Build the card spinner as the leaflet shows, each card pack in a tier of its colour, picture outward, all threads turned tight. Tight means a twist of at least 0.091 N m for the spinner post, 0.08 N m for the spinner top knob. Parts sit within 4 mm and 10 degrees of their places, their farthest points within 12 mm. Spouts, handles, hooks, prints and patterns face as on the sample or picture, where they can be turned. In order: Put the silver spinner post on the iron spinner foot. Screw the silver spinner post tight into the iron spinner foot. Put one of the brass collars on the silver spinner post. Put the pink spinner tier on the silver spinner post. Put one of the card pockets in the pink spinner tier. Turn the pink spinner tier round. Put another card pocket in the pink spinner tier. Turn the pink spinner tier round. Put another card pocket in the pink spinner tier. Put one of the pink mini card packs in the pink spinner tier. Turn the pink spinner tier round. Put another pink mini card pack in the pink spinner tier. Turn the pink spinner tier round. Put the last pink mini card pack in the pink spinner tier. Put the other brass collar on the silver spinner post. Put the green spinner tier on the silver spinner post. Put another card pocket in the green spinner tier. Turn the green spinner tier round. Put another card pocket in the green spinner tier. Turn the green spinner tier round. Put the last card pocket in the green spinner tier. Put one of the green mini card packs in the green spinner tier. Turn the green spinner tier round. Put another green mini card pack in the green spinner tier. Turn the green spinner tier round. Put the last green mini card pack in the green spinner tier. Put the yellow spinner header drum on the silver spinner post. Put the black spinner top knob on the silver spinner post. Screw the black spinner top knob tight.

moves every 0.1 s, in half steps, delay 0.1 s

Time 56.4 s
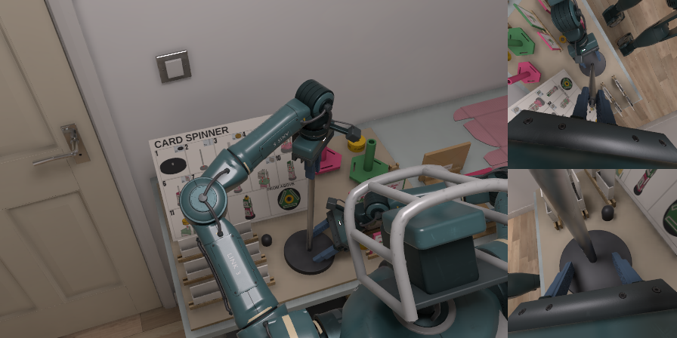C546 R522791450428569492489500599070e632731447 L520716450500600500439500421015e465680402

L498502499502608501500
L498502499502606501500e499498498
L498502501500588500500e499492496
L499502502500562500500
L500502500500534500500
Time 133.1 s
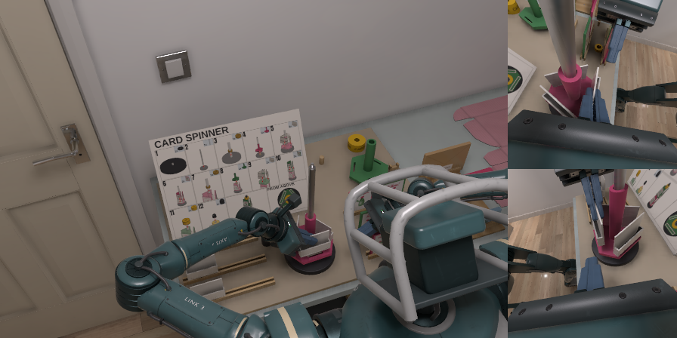C546 R545772441424561478471500596000e656716436 L522769441567571522532500405002e432709379

hold
hold
hold
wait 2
L501504498
L501510498
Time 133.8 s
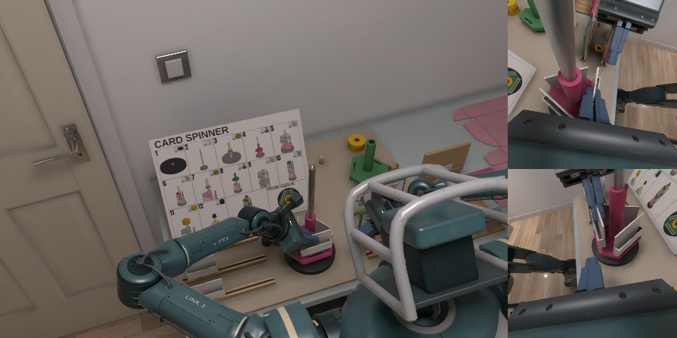C546 R545772441424561478471500596000e656716436 L523769442567570523532500405002e432709380

L501516498
L500518500
L500518500
L500516500
L500510500
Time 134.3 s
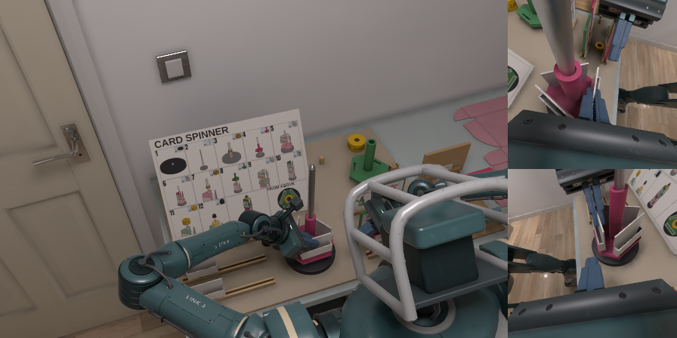C546 R545772441424561478471500596000e656716436 L523772441567570523532500405002e432711380

hold
hold
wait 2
L500500500500500500511
hold
hold
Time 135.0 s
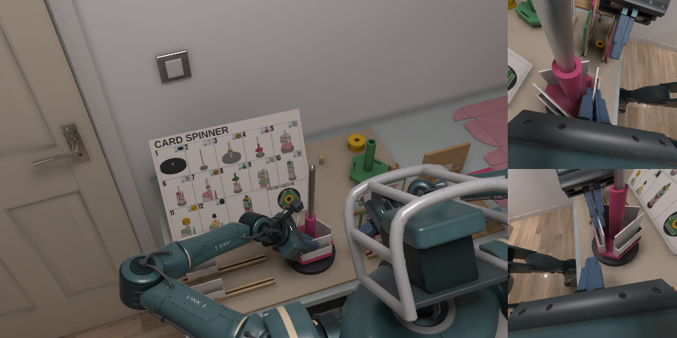C546 R545772441424561478471500596000e656716436 L523774441567570523532500405007e432712381

hold
R504500501 L498496499
R512498503501500498500 L495486496
R529494509501500496500 L485472494
R545490516502500494500 L472456490
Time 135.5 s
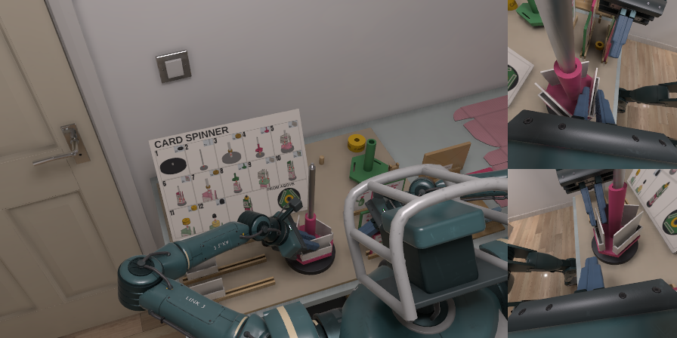C546 R547772441425562478471500596000e656716436 L522772441567570523532500405013e432711380

R563486521502500492529 L453458482
R576482525503500490500 L434476470501500498500
R578482525503500488500 L435504460502502492500
R570486525503500490500 L453528453505506485500
R553490520500500492500 L474536461505506485487
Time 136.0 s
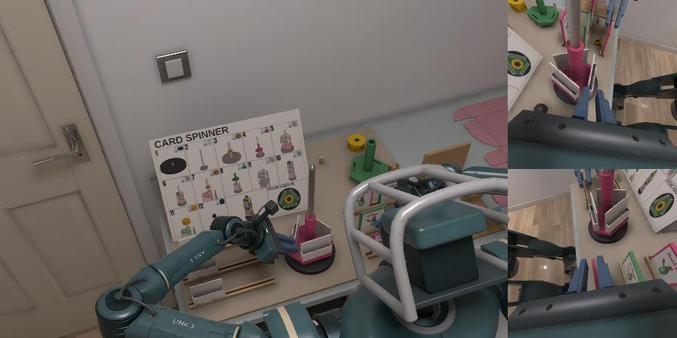C546 R565768447430568480471499596022e667714426 L508767434570567523531500405013e425712364

R534492512 L487528473503504490500
R519496506501500498500 L494516486502502494500
hold
hold
hold
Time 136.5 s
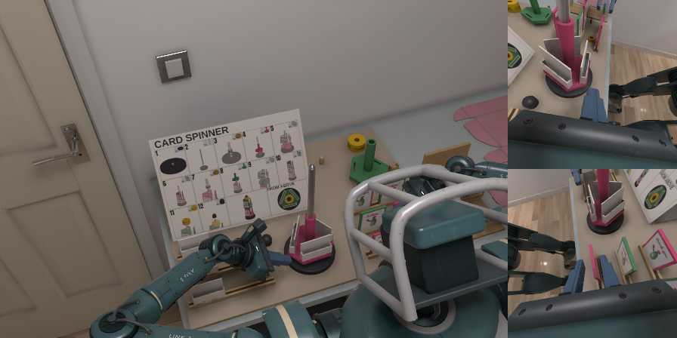C546 R572767449432570480471500596029e671714421 L505772428576561523529500404000e423718355

hold
hold
R498510499
R494522498
R492538498
R491546495
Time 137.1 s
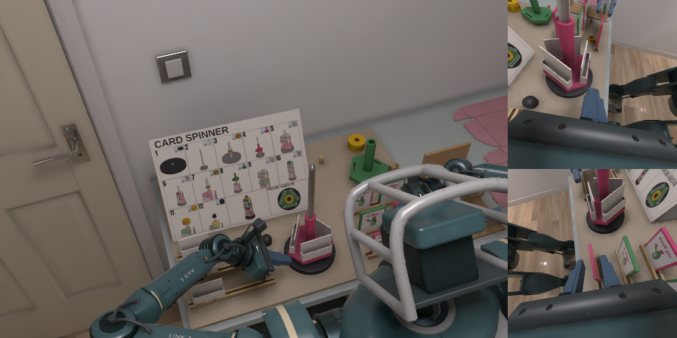C546 R571770449432570480471500596029e670714422 L505772428575562523529500404000e423718355

R491540495
R493528496500498500500
R496514499
hold
hold
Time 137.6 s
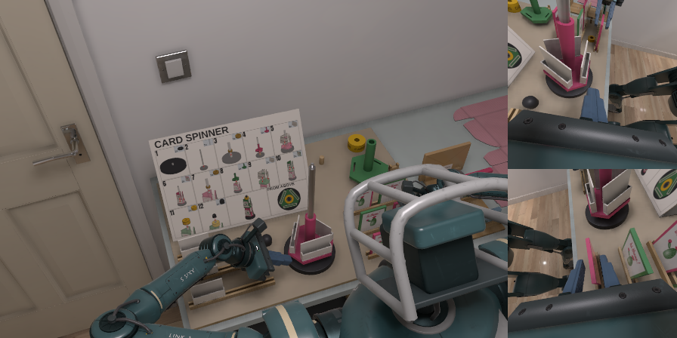C546 R569778448432570479470500596029e668717424 L505772428575562523529500404000e423718355

R500500500500500500497
hold
hold
R500500500500500500497
hold
R500500500500500500497
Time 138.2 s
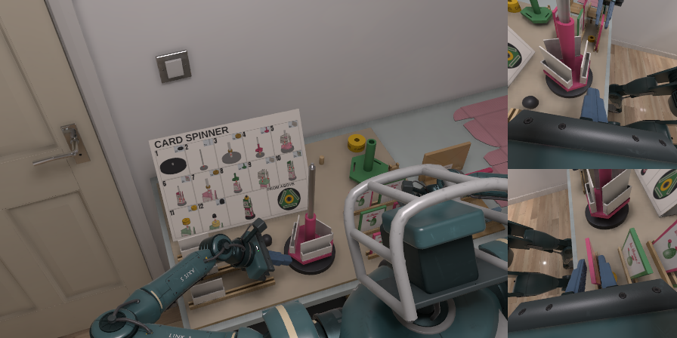C546 R569778448432570479470500596023e668717424 L505772428575562523529500404000e423718355

hold
R500500500500500500497
hold
R500500500500500500497
hold
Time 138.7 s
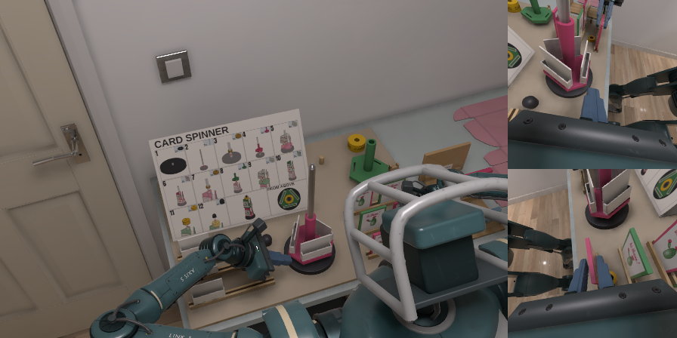C546 R569778448432570479470500596017e668717424 L505772428575562523529500404000e423718355

R500500500500500500497
hold
R500500500500500500497
hold
R500498500500500500497
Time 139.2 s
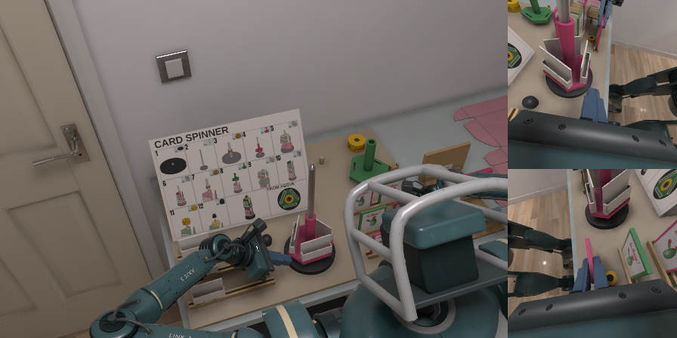C546 R569778448432570479470500596007e668717424 L505772428575562523529500404000e423718355

hold
hold
hold
hold
R500490500
R500474500
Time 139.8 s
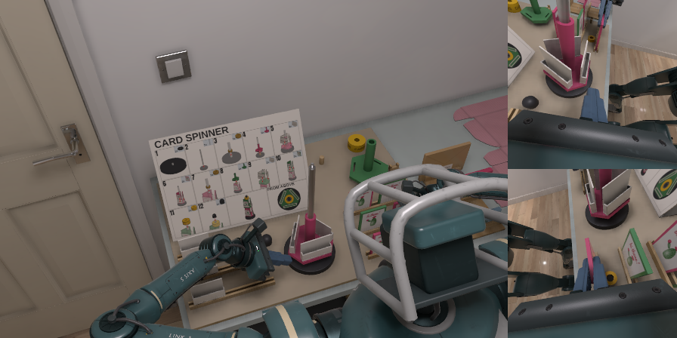C546 R569777448432570479470500596006e668717424 L505772428575562523529500404000e423718355

R500452500e506480493 Le500502500
R494434498
R469432491
R440444484
R416458479500498500500
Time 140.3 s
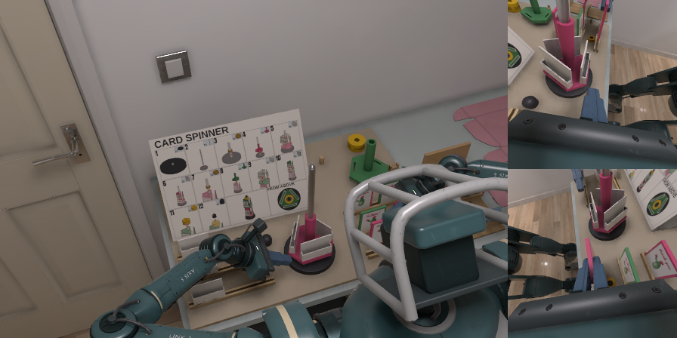C546 R565763447432570479471500596006e668712424 L505772428575562523529500404000e423718355

R408470479500498500500e437470557
R407478477500498500500
R410480480500498500500
R420486482
R429494487
